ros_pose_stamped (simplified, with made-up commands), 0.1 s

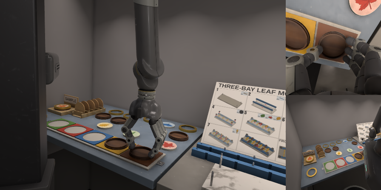R 55 -393 45, 0 0 -100, -58 -81 0, 61, tips 0 -42 176, 30 41 178, 0 43 178, -30 41 178. Base. Camera -583 -176 358, 94 -30 -19, -29 -95 7
pose: {position: {x: 0.0554, y: -0.3931, z: 0.0447}, orientation: {x: 0.952, y: -0.307, z: 0.001, w: 0.001}}
gripper: {position: 0.0609}
thumb: {thumb_x: 0.0000, thumb_y: -0.0415, thumb_z: 0.1755}
index: {index_x: 0.0303, index_y: 0.0407, index_z: 0.1779}
middle: {middle_x: 0.0000, middle_y: 0.0426, middle_z: 0.1781}
ring: {ring_x: -0.0303, ring_y: 0.0411, ring_z: 0.1780}
base: {forward: 0.0000, left: 0.0000, turn_left: 0.000}

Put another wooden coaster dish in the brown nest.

pose: {position: {x: 0.0557, y: -0.3942, z: 0.0526}, orientation: {x: 0.952, y: -0.307, z: 0.001, w: 0.000}}
gripper: {position: 0.0729}
thumb: {thumb_x: 0.0000, thumb_y: -0.0495, thumb_z: 0.1755}
index: {index_x: 0.0303, index_y: 0.0463, index_z: 0.1786}
middle: {middle_x: 0.0000, middle_y: 0.0468, middle_z: 0.1782}
ring: {ring_x: -0.0303, ring_y: 0.0465, ring_z: 0.1775}
